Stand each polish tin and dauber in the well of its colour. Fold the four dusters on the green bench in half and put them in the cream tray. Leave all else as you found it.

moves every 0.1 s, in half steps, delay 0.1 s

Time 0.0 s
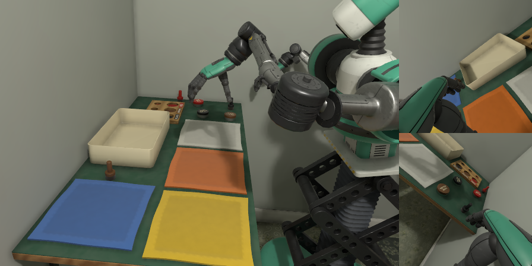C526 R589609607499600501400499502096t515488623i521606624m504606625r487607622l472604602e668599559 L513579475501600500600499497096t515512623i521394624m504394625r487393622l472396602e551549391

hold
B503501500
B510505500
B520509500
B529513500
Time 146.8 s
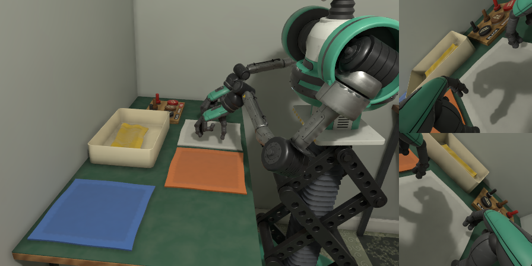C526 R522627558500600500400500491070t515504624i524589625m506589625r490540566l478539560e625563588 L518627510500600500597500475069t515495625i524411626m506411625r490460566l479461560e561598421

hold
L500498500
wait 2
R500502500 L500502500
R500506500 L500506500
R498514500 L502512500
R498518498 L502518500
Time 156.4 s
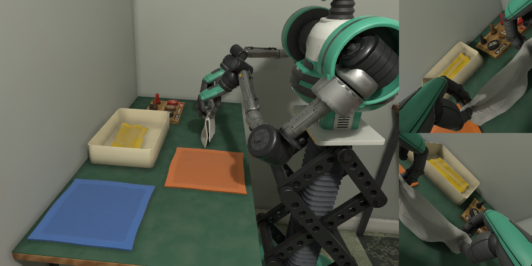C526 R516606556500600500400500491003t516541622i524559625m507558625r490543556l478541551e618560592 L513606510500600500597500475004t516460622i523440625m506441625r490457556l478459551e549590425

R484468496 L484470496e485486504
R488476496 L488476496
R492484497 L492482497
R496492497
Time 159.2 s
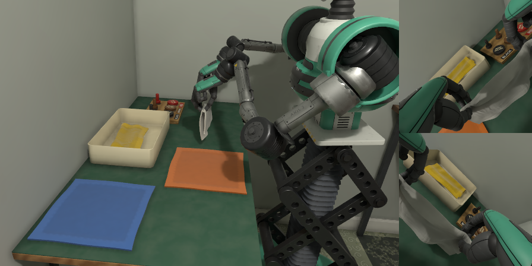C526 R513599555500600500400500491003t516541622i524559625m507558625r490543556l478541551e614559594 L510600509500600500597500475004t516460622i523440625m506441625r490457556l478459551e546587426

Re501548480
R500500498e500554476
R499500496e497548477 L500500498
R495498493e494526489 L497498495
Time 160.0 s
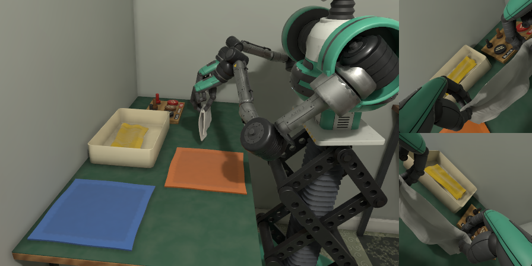C526 R511599553500600500400500491003t516541622i524559625m507558625r490543556l478541551e609568591 L508600507500600500597500475004t516460622i523440625m506441625r490457556l478459551e546588423

R474496472 L474498470
R474498470 L474496468
R474498470500502502500 L474496470
R474496470e456480510 L474496470
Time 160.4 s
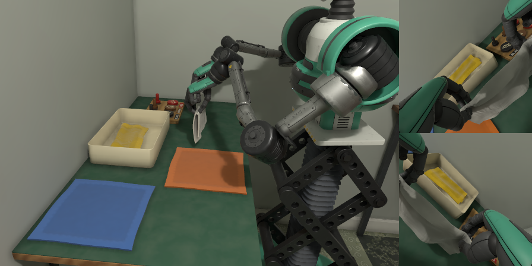C526 R506599547501600500400501491003t516541622i524559625m507558625r490543556l478541551e600564594 L503599501500600500597500475004t516460622i523440625m506441625r490457556l478459551e545587419

R474496470e455488505 L474496470
R474496470 L474498470500500502500e492492471
R474496470 L472498470e485484465
R472496470 L472496470e482478461
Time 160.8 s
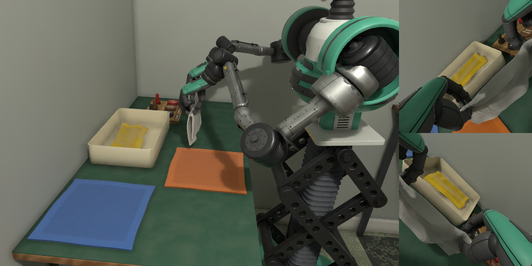C526 R501598541500600500400500492003t516541622i524559625m507558625r490543556l478541551e591564593 L498599495500600500597500475004t516460622i523440625m506441625r490457556l478459551e543586413

R474498468 L474498468e487484468
R474496468 L474498470
R474496470 L474496470
R472496470 L474496472
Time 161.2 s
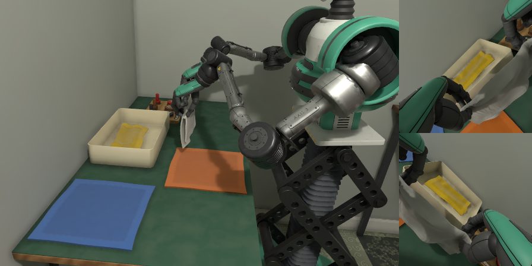C526 R495598535500600500400500492003t516541622i524559625m507558625r490543556l478541551e583571588 L492599489500600500597500475004t516460622i523440625m506441625r490457556l478459551e542583407

R470498471 L472496474
R467498475 L467498477
R466498483 L464500481
R464498487 L464500487
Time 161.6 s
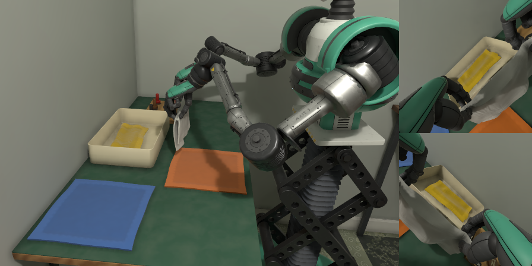C526 R489598529500600500400500492003t516541622i524559625m507558625r490543556l478541551e575575582 L486598483500600500597500475004t516460622i523440625m506441625r490457556l478459551e541582404

R463500490 L463500490
R462500496 L462500496
R462500500 L460500498
R460500500 L460500500
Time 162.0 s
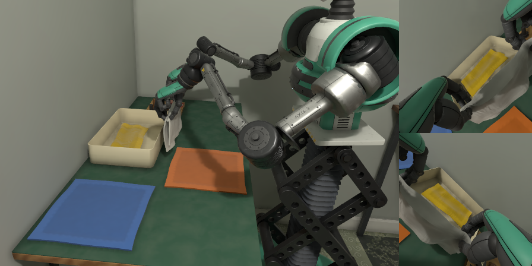C526 R481598528500600500400500492003t516541622i524559625m507558625r490543556l478541551e569577578 L478599482500600500597500475004t516460622i523440625m506441625r490457556l478459551e539580405

R460502500 L462500500
R461502502 L461502502
R462502500 L461502502
R461504502502500502500 L461504502
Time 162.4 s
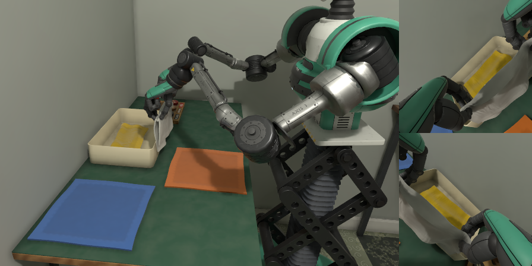C526 R473598528500600500400500492003t516541622i524559625m507558625r490543556l478541551e563577574 L470599482500600500597500475004t516460622i523440625m506441625r490457556l478459551e537578408

R461506502 L462506500
R463510503 L462510500
R464512501500500502500 L463512503502500502500
R465514503 L465514503
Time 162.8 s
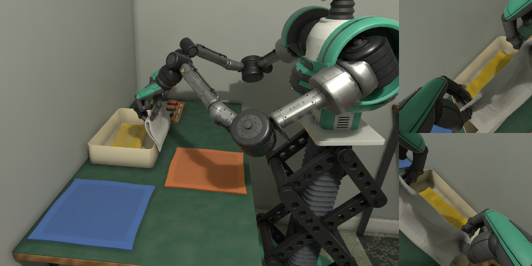C526 R465600528500600500400500492003t516541622i524559625m507558625r490543556l478541551e559577570 L462601482500600500597500475004t516460622i523440625m506441625r490457556l478459551e535576411

R465516503 L465516501499500504500
R467518503501500504500 L467518501
R469522502 L469522504499500504500
R471524504499500504500 L469524504501500504500
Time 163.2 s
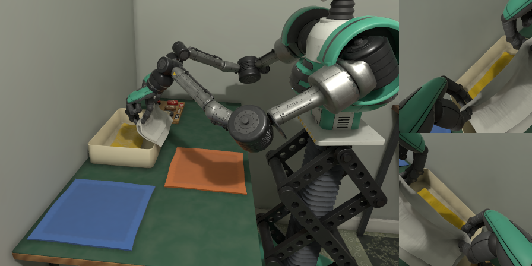C526 R458604529498600500400498492003t516541622i524559625m507558625r490543556l478541551e556578567 L455604482498600500597502474004t516460622i523440625m506441625r490457556l478459551e534574414

R471526502499500504500 L471526502
R471526502501500504500 L473526502501500504500
R473528502501500504500 L473528502
R475528502 L475528502501500504500
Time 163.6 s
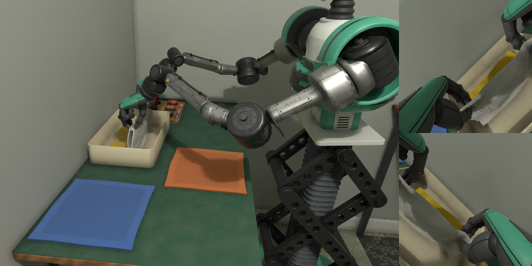C526 R452609529496600501400496492003t516541622i524559625m507558625r490543556l478541551e553578564 L449610483496600500597504474004t516460622i523440625m506441625r490457556l478459551e534574417

R475528502499500504500 L476528500501500506500
R475528502501500506500 L476530500
R478530501501500506500 L475530502499500506500
R477530503501500506500 L477530503499500506500
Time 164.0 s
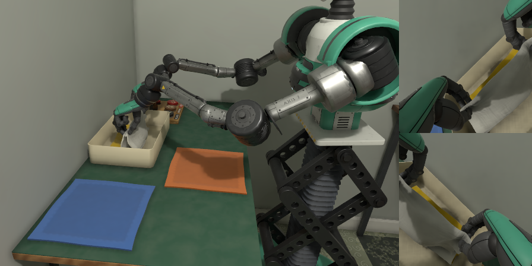C526 R446615530493600501401493492003t516541622i524559625m507558625r490543556l478541551e552579561 L443616483493600501596507474004t516459622i523440625m506441625r490457556l478459551e534573420

R477530503501500506500 L477532503501500506500
R477530503501500508500 L477532503501500506500
R478530501 L478530501501500508500
R482528501501498506500 L482526501501500508500e494490513
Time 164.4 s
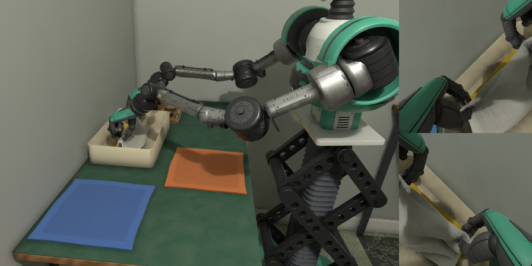C526 R442622530489599501401489492002t516541622i524559625m507558625r490543556l478541551e551580558 L438623484489599501596511474004t516459622i523440625m506440625r490457556l478459551e533573424

R484522502501498506500t500510497 L484520502501500506500e493486509
R490516501501500506500 L488512500e493488507
R494508499 L494510501500500502500e497494504
R498502500i499491497 Le498496500
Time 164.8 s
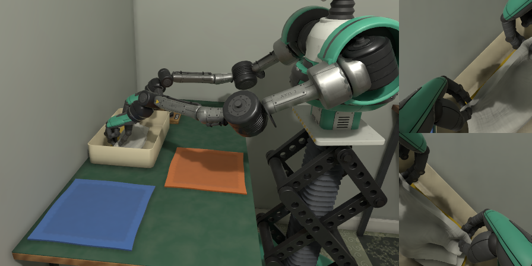C526 R438626530485599502401486492002t516541622i524559625m507558625r490543556l478541551e550581556 L435627484486599501596514474004t516459622i523440625m506440625r490457556l478459551e532570426

L500500500500500502500
hold
hold
Rm499493497
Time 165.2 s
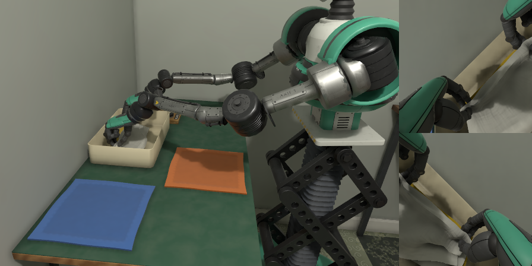C526 R438626530485599502401485492002t517541622i524559625m506558625r490543556l478541551e550581556 L435627484485599501595515474004t516459622i523440626m506440625r490457556l478459551e532570425

hold
R502498500 L502496500
R502494500t500511496 L504494501500500498500
R504488501498500498500 L506488499501500496500
R508482499499500496500 L508482499501500496500
R510478499499500494500 L510476499501500494500
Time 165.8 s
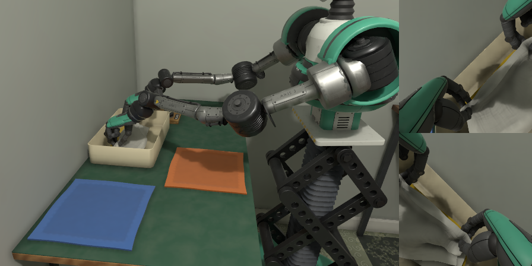C526 R439625530486599501401486492002t517541622i524559625m506558625r490543556l478541551e550581557 L436626484486599501596513474004t516459622i523440626m506440625r490457556l478459551e532570424

R512474498499500494500 L512472500499500494500
R512472500499500494500 L514470498499500494500
R514472500499500492500 L518472499499500492500
R516474500499500492500 L519474497499500492500
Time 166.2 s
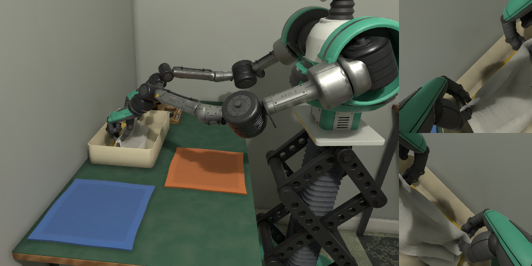C526 R441620530490600500401490492002t517541622i524559625m506558625r490543556l478541551e550579558 L438620484491600501596509474004t516459622i523440625m506440625r490457556l478459551e531570421

R518476499499500494500e502488514 L520474499501500494500
R521480497499500494500 L523478497501500494500
R520480499501500494500m500493497 L525480498499500494500
R525484498499500494500 L527482498499500494500
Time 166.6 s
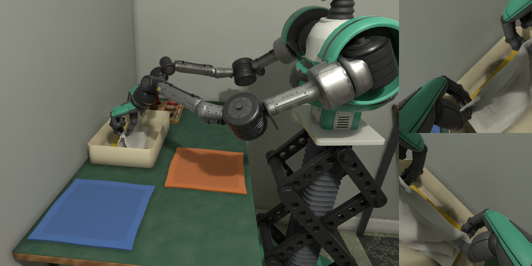C526 R445615530495600500400495492002t516541623i524559625m506558625r490543556l478541551e551578561 L443615483495600501597505474004t516460622i523440625m506441625r490457556l478459551e532570418

R525486498499500494500 L527484498499500494500
R525490498499500494500 L527488496499500494500
R522494499 L525492498
R516496498501500496500m499493497 L518496499501500496500
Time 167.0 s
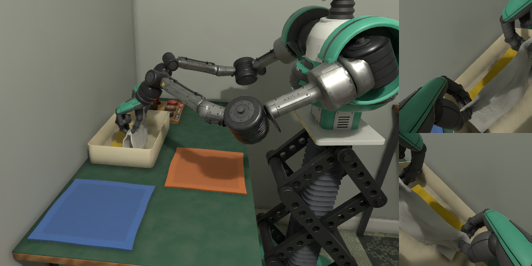C526 R450613530499600500400499492002t517541623i524558625m507558625r490543556l478541551e553578563 L449613483499600500597501474004t516460622i523440625m506441625r490457556l478459551e532572415

R510498499 L512498500
R504498499 L506498501
R504500501
hold
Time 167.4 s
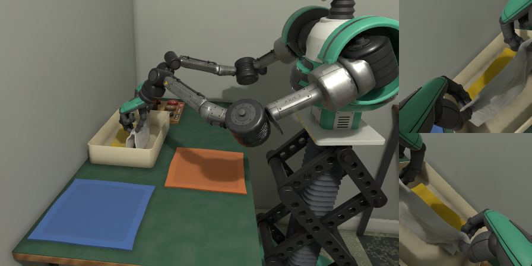C526 R452613529500600500400500492002t516541623i524558625m506557625r490543556l478541551e553578564 L451612483500600500597500474004t516460622i523440625m506441625r490457556l478459551e533572414

hold
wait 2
R500496500
R502492498 L502498500
R506486499 L502494498
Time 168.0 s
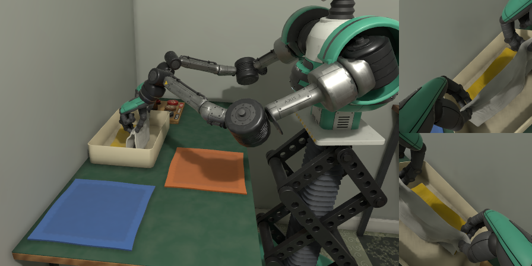C526 R453612529500600500400500492002t516541623i524558625m506557625r490543556l478541551e553578564 L451612483500600500597500474004t516460622i523440625m506441625r490457556l478459551e533572414

R508484499 L502494498498502500500
R508482499 L502492500
R509482497 L504494501
R507484497
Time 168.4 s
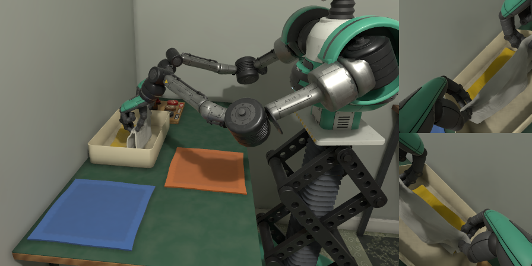C526 R454609529500600500400500492002t516541623i524558625m506557625r490543556l478541551e554577565 L451611483500600500596499473004t516460622i523440625m506441625r490457556l478459551e533572414

R504490499 L502498500
L500498500
R502498500
hold
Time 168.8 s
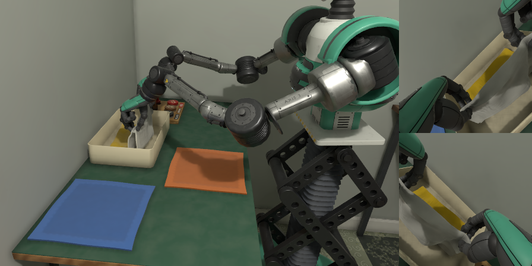C526 R455607529500600500400500492002t516541623i524558625m506557625r490543556l478541551e554577565 L451611483501600500596499473004t516460622i523440625m506441625r490457556l478459551e533572414

hold
hold
hold
hold
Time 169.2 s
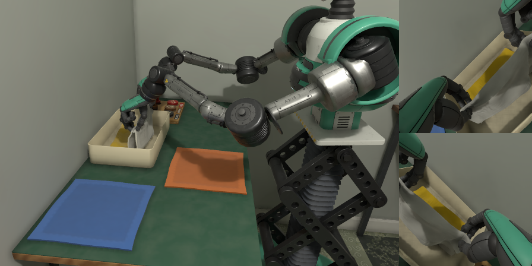C526 R455607529500600500400500492002t516541623i524558625m506557625r490543556l478541551e554577566 L451611483500600500596499473004t516460622i523440625m506441625r490457556l478459551e533572414

hold
hold
hold
hold
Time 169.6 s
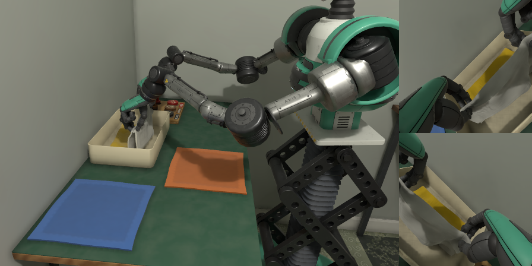C526 R455607529500600500400500492002t516541623i524558625m506557625r490543556l478541551e554577566 L451611483500600500596499473004t516460622i523440625m506441625r490457556l478459551e533572414

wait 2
R500502500
R500506500 L500500500
R500512500 L500504500
R498518500 L500506500
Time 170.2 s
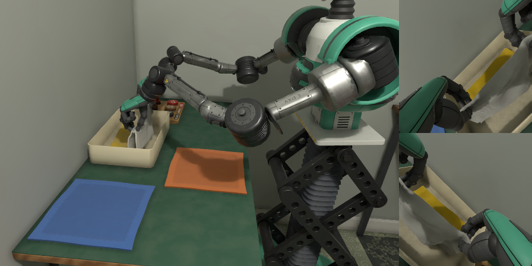C526 R455608529501600500400501492002t516541623i524558625m506557625r490543556l478541551e554577565 L451611483500600500596499473004t516460622i523440625m506441625r490457556l478459551e533572414

R500522500 L502506500500498500500
R500524498 L500506500
R496522499 L496508501
R490518501500498502500 L488508500502500502500
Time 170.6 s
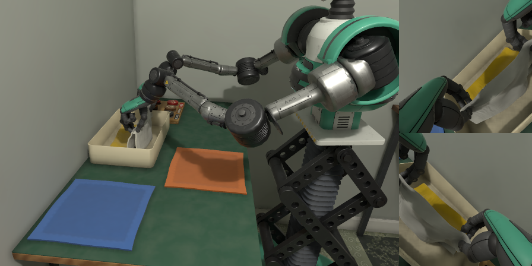C526 R454613529501600500400501492002t516541623i524558625m506557625r490543556l478541551e554579565 L451612483500600500597499474004t516460622i523440625m506441625r490457556l478459551e533572415

R482512501 L482506501
R477508503500500502500 L478506501500500502500
R475506502499500504500 L478506501500500502500
R475506502 L478508501499500504500
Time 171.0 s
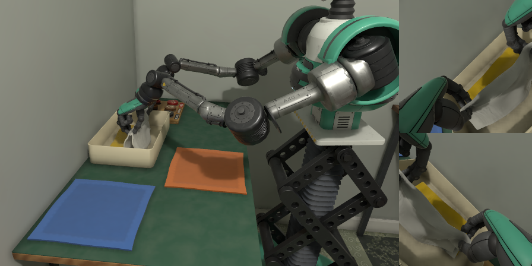C526 R451616529500600500400500491002t516541623i524558625m506557625r490543556l478541551e552579562 L447614483499600500597501474004t516460622i523440625m506441625r490457556l478459551e532571417

R476508500501500504500 L478508501501500504500
R478510501501500504500 L479510503501500506500
R480512501501500506500 L479512503
R479514503 L479514503499500506500
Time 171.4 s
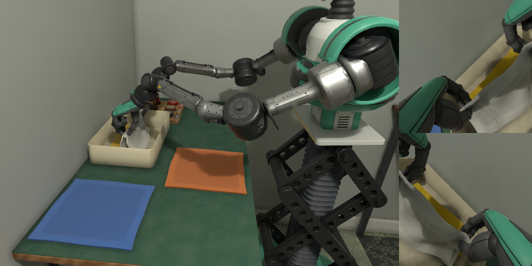C526 R446618530497600500400497491002t516541623i524558625m506557625r490543556l478541551e550578560 L443616484496600500597504474004t516460622i523440625m506441625r490457556l478459551e531570420

R481516503501500506500 L480516501501500506500
R482516501501500506500 L484518502501500506500
R486518500501500506500 L484520500501500506500
R486516500499500506500 L486520500501500506500
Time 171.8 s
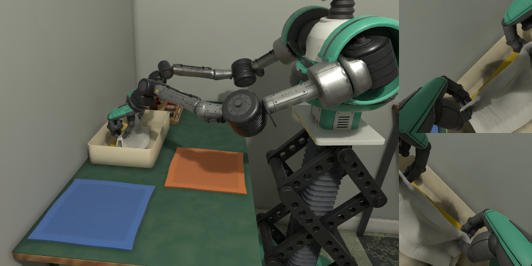C526 R441621530493600501401493491002t516541623i524558625m506558625r490543556l478541551e549579557 L439620484493600501596507474004t516460622i523440625m506441625r490457556l478459551e531569423

R486518500499500506500 L488522502501500506500
R488516500501500506500 L490522502499500506500
R490516501501500508500 L492520501499500506500
R494512501501500508500 L494518499501500506500
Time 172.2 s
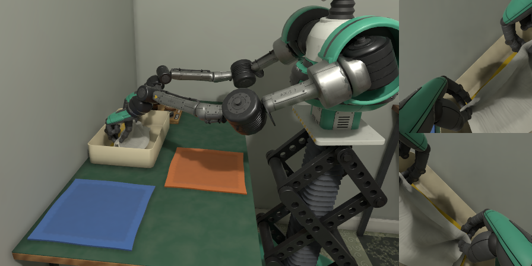C526 R438625530489599501401489491002t516541623i524559625m506558625r490543556l478541551e549579556 L436624484489599501596511474004t516459622i523440625m506441625r490457556l478459551e532569426

R496510501 L496514499501500506500
R498504500 L498508500
R498502500500500502500
hold
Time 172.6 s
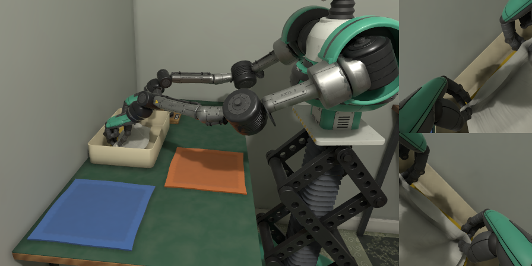C526 R438627530486599501401486491002t516541623i524559625m506558625r490543556l478541551e549580555 L435627484486599501596514474004t516459622i523440625m506441625r490457556l478459551e532570426

hold
hold
Rt500509497i498493498m500494497 L500500500t501492497i499506497m500505497l500500501
Rt499499499i499499499m500501498r500499502l500500503 Lt500501500i500500499m500500499r499501502l501502502
Rt499488501i499507500m500508500r500498507l501498506 Lt500512502i500494500m500494500r500502505l501502505
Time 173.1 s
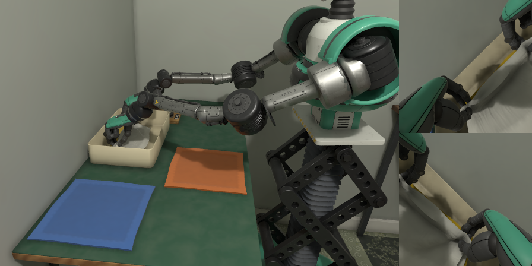C526 R437627530485599501401486491003t516540623i524559625m506558625r490542557l478541552e549580555 L435627484486599501596514474005t516460622i523439625m506440625r490458557l478459552e532570427

Rt499485502i500509500m500510501r500498505l501498507 Lt499515502i500493500m500492500r500502509l501502507
Rt499486502i500509500m500509501 Lt499514502i500493500m500492501l500501506
Rt499493501i500504500m500504500r500500502l500499502 Lt500506501m500496501
Rt500498500l500500501 Li500499500r500500502
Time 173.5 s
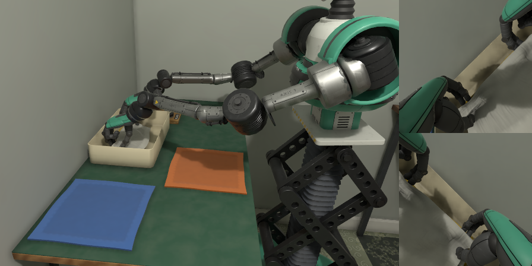C526 R437627530485599501401486491029t515525624i524568625m506569625r490540562l479539558e549580555 L435627484486599501596514474029t515475624i523431625m506431625r490460565l479461559e532570427

Rr500500502l500500501
Rr500500502 Lm500501500
Rr500500502
Rr500500502
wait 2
R500498500500500502500 L500498500500500502500
R498498500501500504500 L498498500501500506500m500499500
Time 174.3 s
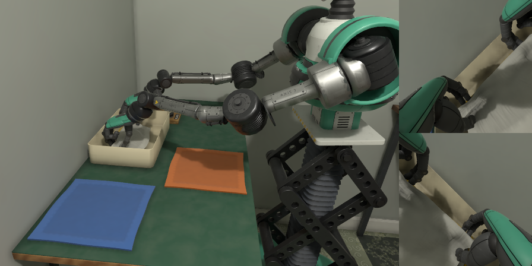C526 R437627530485599501401485491029t515525624i523569625m506569625r490540566l478539559e549580556 L435627484486599501596514474028t515475624i523432625m506432626r490460566l479461559e532570426

R496498501501500510500 L496498499501500510500
R494496499502500514500t500499500i500501500m500501500 L494496499502500514500t500501500i500499500
R492496501501500518500 L491494503501500518500
R490494501501500520500t500498500i500501500m500501500 L492496501501500520500t500502500i500498500m500499500
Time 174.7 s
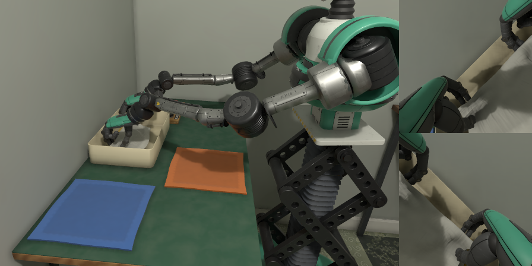C526 R436626530478598502403478491029t515525624i523569625m506569625r490540566l478539559e551582556 L433626484478597502594522474029t515475624i523431625m506431626r490460566l479461559e533572424

R490494501501500520500i500501500m500501500 L492492501503500523500t500501500
R490492501503500521500i500501500m500501500 L490490501503500523500t500501500m500498500
R490484499503500519500m500501500 L492484501501500518500
R494478501502500512500t500499500i500501500m500501500 L494476499500500512500t500501500i500499500e498500488
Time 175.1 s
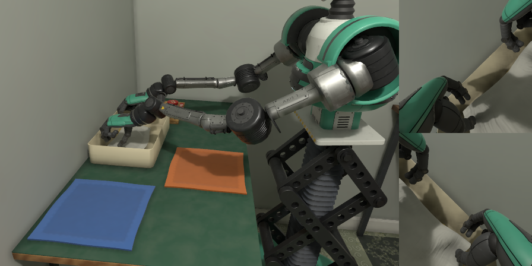C526 R433624531464593503407464491032t515523624i524570625m506570625r490540566l478539559e554584556 L431625485463593503590536475032t515477624i523430625m506429626r490460566l479461559e535575422

R496472501501500506500 L496472499
R498472502t500499500i500501500m500501500 L496472499t500501500m500499500
R498472500t500499500 L498470502t500501500
R498472500t500499500i500501500m500501500 L498470500t500501500i500499500
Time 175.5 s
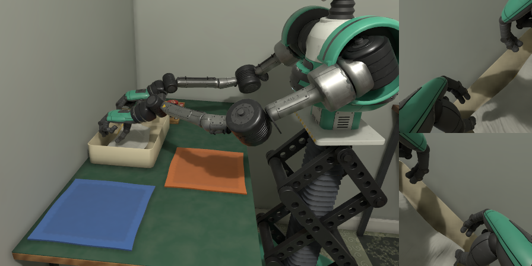C526 R432619531460592504409461491034t515523624i524571625m506571625r490540566l478539559e554584557 L430619484460592503588540475034t515477624i523429625m506428626r490460566l479461559e534574420

R498474500 L500474500t500501500
R500476500 L498478498
R500484500 L500484500
R500490500 L500490500
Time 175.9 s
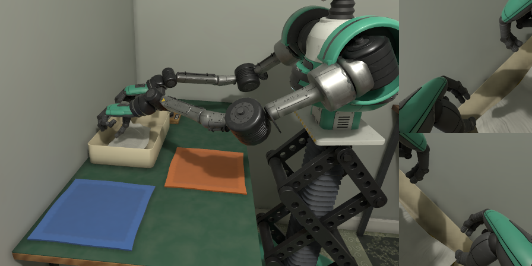C526 R432614531460592504409461491035t515522624i524572625m506572625r490540566l478539559e553583558 L429614484460592503588539475035t515478624i523428625m506428626r490460566l479461559e533573419

L500496500
hold
hold
hold
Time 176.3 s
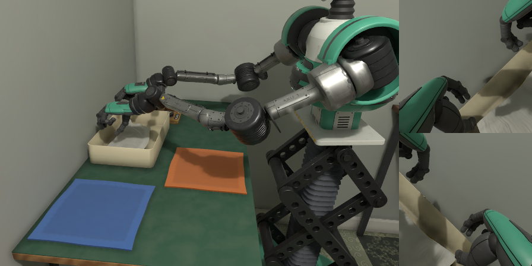C526 R432613531460592504409461491035t515522624i524572625m506572625r490540566l478539559e553583558 L429613484460592503588539475036t515478624i523428625m506428626r490460566l479461559e533573419

R510496498t500499500i500501500m500501500 L510496499t500501500i500499500m500499500
R523492495498500498500t500497500i500502500m500502500 L521492495500500498500t500503500i500498500m500498500
R542486492499500494500i500502500m500502500e522502526 L540486490501500494500
R560480489498500490500t500497500i500503500m500503500 L557480482499500490500i500498500m500498500
R577478483498500488500t500497500i500503500m500503500 L574476479500500488500t500503500i500497500m500497500e513516439
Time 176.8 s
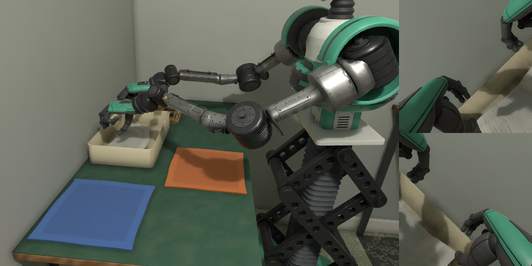C526 R438611530463593503408463491040t515519624i524574625m506574625r490540566l478539559e557583562 L435612483462593503589537475040t515481624i523426625m506426626r490460566l479461559e535576412

R586478476498500486500 L581476474500498486500e515514438
R589484471498500486500t500496500i500503500m500503500 L586482466498498484500t500504500i500496500m500496500e521514438
R590488465498500484500 L587488460498500484500t500502500i500498500m500498500e525512439
R587494458498500484500t501496500i500504500m500504500 L586494454498500484500t500504500i500496500m500496500
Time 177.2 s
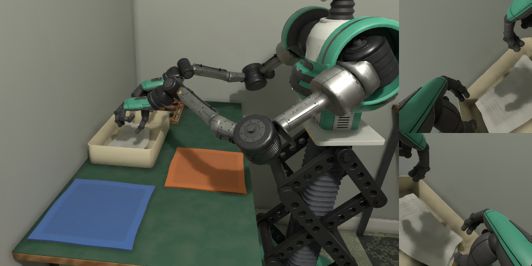C526 R455608525471596502405471491047t514516624i524578625m506578625r490540566l478539559e565585568 L452607477471596502593529475047t514484624i523422625m506422626r490460566l479461559e540579400

R586498454498500484500t501498500i500502500m500502500 L584500450499500482500t501502500i500498500m500498500
R584502452498500484500t500496500i500504500m500504500 L584502450497500481500t501505500i500496500m500495500
R584504452499500482500t500498500i500502500m500502500 L582504450496500483500t500502500i500498500m500498500
R582510450498500484500t500496500i500504500m500504500 L580510449498500486500t500504500i500496500m500496500
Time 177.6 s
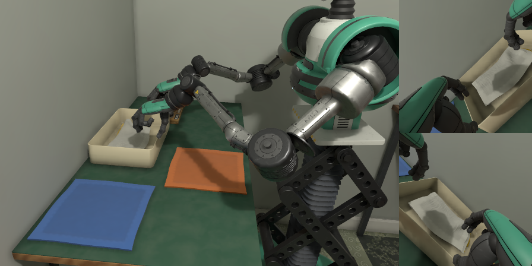C526 R473607516482598501402482491055t515512624i524582625m506582625r490540566l478539559e570587569 L470607468482598502595518475055t515488624i523418625m506418626r490460566l479461559e547581387

R583516448498500486500t500498500i500502500m500502500 L581518447498500486500t500502500i500498500m500498500e542498435
R579522447498500488500t500497500i500503500m500503500 L579526445498500486500t500503500i500497500m500497500
R577528447498500490500e520516491 L577530445500500488500
R575532446499500490500t500498500i500502500m500502500 L575534444499500490500t500502500i500498500m500498500
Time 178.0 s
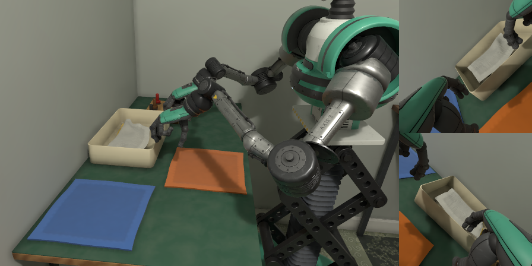C526 R490611506491600500401491491061t515509624i524585625m507585625r490540566l478539559e575590567 L486611457491600501596509475061t515491624i524415625m506415626r490460566l479461559e557581375

R575534446499500490500t500498500i500502500m500502500 L575534446499502490500t500502500i500498500m500498500
R576534449499500490500 L574536448498502490500t500502500
R576538453499500492500 L572538452497500491500
R566544465 L564544465499500494500
